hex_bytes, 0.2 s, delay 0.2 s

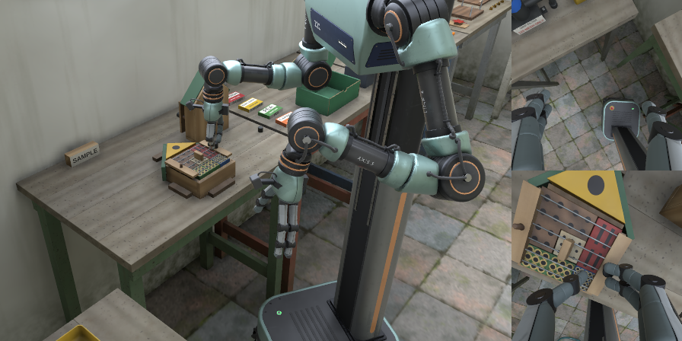R -107 841 1394, -1 100 1, 16 -1 99, 23, tips 0 -21 146, 12 18 144, -12 19 144. L 51 721 850, -24 97 -8, -33 0 94, 126, tips 0 75 145, 12 -74 147, -12 -74 147. Base. Camera 1801, 2 56 83, 100 -3 0

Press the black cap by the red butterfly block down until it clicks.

8057FB7B9800800800CAE80080080080080B80D80081380B800800800800800800000800800800800800800800800800800800800
